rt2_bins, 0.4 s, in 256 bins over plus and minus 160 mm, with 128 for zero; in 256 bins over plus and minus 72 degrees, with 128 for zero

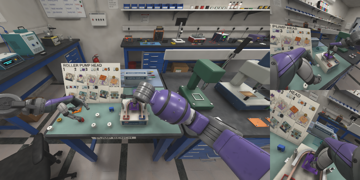R 499 5 113, 1 14 -99, 100 -2 0, 5, tips 15 33 125, 16 59 126, 7 45 63, -10 43 56. L 382 246 185, -17 -68 -71, -97 25 0, 25, tips 15 -19 124, 15 -75 126, 6 -44 74, -10 -40 66. Base. Head 0 41. Camera 134 0 545, 75 0 -66, 0 -100 0

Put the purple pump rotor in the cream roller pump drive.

0 128 128 120 128 128 128 255 128 128 128 128 128 128 128 128 128 128 128 128 128 128 128 128 128 128 188 128 128 128 128 128 128 128 128 128 128 128 128 128 128 128 128 128
